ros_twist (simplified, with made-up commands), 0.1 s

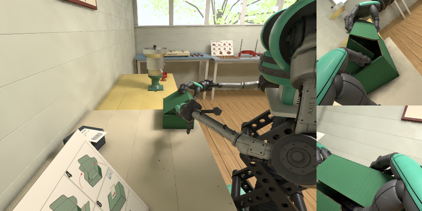R 428 -118 120, 21 81 -55, 44 42 79, 71, tips 17 5 124, 21 92 125, 4 90 125, -12 88 122, -27 87 109. L 374 65 73, 16 -37 -91, -36 84 -41, 96, tips 16 10 124, 23 -102 126, 6 -104 125, -10 -40 66, -22 -39 60. Base. Camera 184 785 470, 39 -83 -40, -91 -42 -1

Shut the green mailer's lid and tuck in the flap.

right_twist: {linear: {x: 0.000, y: 0.000, z: 0.000}, angular: {x: 0.00, y: 0.00, z: 0.00}}
right_gripper: {position: 0.057}
right_thumb: {thumb_x: 0.000, thumb_y: 0.000, thumb_z: 0.000}
right_index: {index_x: 0.000, index_y: 0.000, index_z: 0.000}
right_middle: {middle_x: 0.000, middle_y: 0.000, middle_z: 0.000}
right_ring: {ring_x: 0.000, ring_y: 0.000, ring_z: 0.000}
right_little: {little_x: 0.000, little_y: 0.000, little_z: 0.000}
left_twist: {linear: {x: -0.002, y: 0.004, z: -0.034}, angular: {x: 0.00, y: 0.00, z: 0.00}}
left_gripper: {position: 0.096}
left_thumb: {thumb_x: 0.000, thumb_y: 0.000, thumb_z: 0.000}
left_index: {index_x: 0.000, index_y: 0.000, index_z: 0.000}
left_middle: {middle_x: 0.000, middle_y: 0.000, middle_z: 0.000}
left_ring: {ring_x: 0.000, ring_y: 0.000, ring_z: 0.000}
left_little: {little_x: 0.000, little_y: 0.000, little_z: 0.000}
cmd_vel: {linear: {x: 0.000, y: 0.000}, angular: {z: 0.00}}
